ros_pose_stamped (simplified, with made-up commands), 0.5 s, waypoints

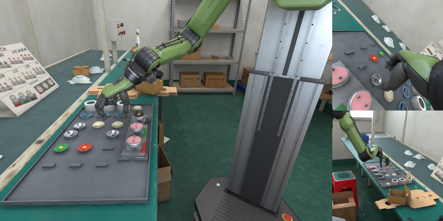R 436 -436 849, 5 -12 -99, 80 -59 11, 47, tips 15 16 125, 24 78 125, 6 78 126, -10 40 66. Base. Camera 819 56 1150, -74 -52 -43, -58 81 1
pose: {position: {x: 0.4364, y: -0.4356, z: 0.8487}, orientation: {x: 0.892, y: 0.448, z: -0.004, w: 0.064}}
gripper: {position: 0.0475}
thumb: {thumb_x: 0.0152, thumb_y: 0.0155, thumb_z: 0.1247}
index: {index_x: 0.0239, index_y: 0.0779, index_z: 0.1254}
middle: {middle_x: 0.0063, middle_y: 0.0781, middle_z: 0.1256}
ring: {ring_x: -0.0097, ring_y: 0.0401, ring_z: 0.0655}
base: {forward: 0.0000, left: 0.0000, turn_left: 0.000}

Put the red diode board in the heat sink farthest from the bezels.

pose: {position: {x: 0.5373, y: -0.4474, z: 0.8174}, orientation: {x: 0.906, y: 0.423, z: -0.001, w: 0.030}}
thumb: {thumb_x: 0.0151, thumb_y: 0.0157, thumb_z: 0.1247}
middle: {middle_x: 0.0062, middle_y: 0.0778, middle_z: 0.1256}
ring: {ring_x: -0.0098, ring_y: 0.0400, ring_z: 0.0656}
